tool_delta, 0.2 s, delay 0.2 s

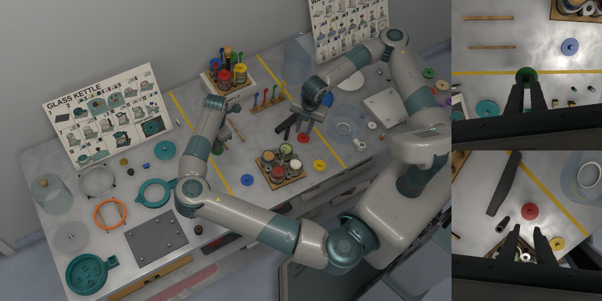R 300 1415 939, 0 100 -1, 89 0 -45, 30. L -38 1395 850, 0 100 -1, 59 0 -80, 13. Base. Camera 2291, 0 86 51, 100 0 0

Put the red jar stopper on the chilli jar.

R528506537500500501500 L510508500499501501494 B500500500
